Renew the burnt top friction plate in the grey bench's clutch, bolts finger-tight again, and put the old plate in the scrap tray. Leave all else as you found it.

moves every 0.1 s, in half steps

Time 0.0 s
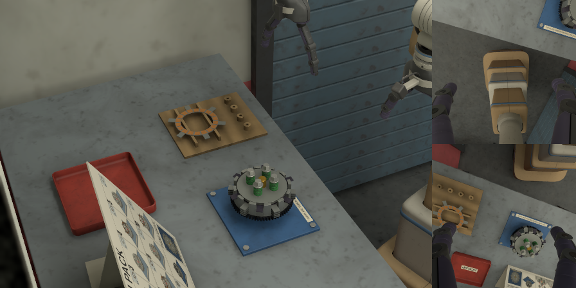C539 R533710577500600500565500424126t500426646i500574647e546615626 L585705504500600500435500576126t500575646i500426647e635622482

R504496501 L504498499
R504502499 L504504499
R502518499e505508489 L504518501e494526498
R502534499e509520488 L504534501e493544496
R504542501e507532489 L502544499e493552496
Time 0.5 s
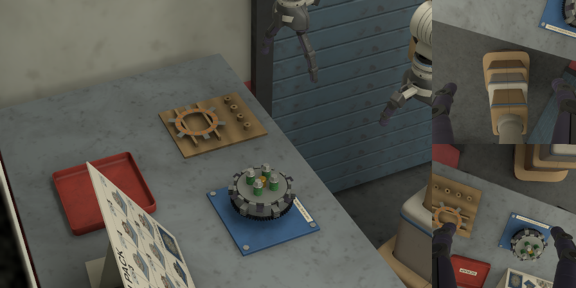C539 R533716576500600500565500424126t500426646i500574647e547617624 L585711504500600500435500576126t500575646i500426647e634627481

R504544501e505534491 L502544499e493552496
R502536501e504534493 L504538501e495546497
R504524501e509530498 L504524501e498540499
Re509514498 L504506501
hold
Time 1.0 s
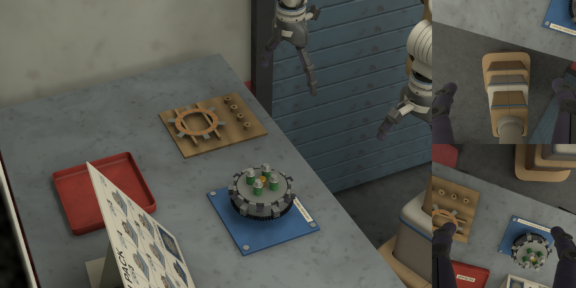C539 R533723577500600500565500424126t500426646i500574647e549625624 L585718505500600500435500576126t500575646i500426647e634637480

hold
hold
R502498499
B501500499
B506499494
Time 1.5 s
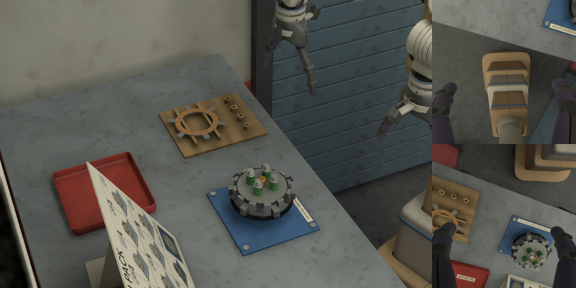C539 R533723577500600500564500424126t500426646i500574647e549624623 L585718505500600500435500576126t500575646i500426647e633637480

B513498487
B520496479
B528494472
B534493466
B537493462
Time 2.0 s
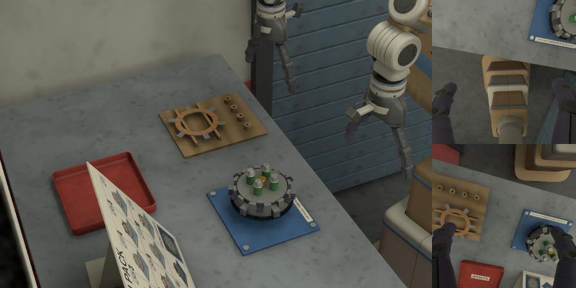C539 R521723581500600500556500417126t500426646i500574647e543625626 L566719504500600500443500582126t500575646i500426647e615637476

B540492459
B541491458
B540492459
B536493463
B533493466
